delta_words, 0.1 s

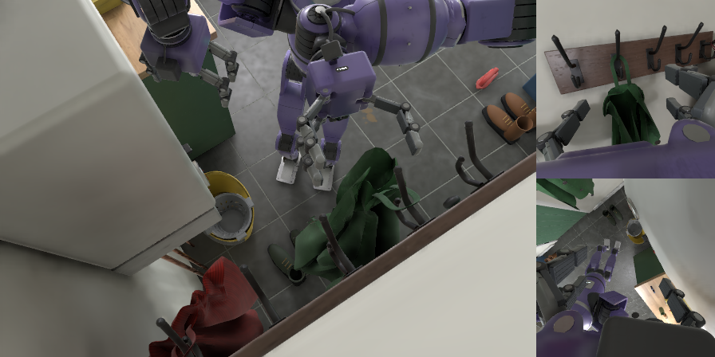R -177 731 427, 0 100 0, -98 0 22, 128. L 112 567 201, 25 -13 -96, -97 -4 -24, 128. Camera 2281, -5 95 30, 100 5 0

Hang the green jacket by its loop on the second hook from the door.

R right 0 open 1 L left 8 down 5 away 39 cw 2
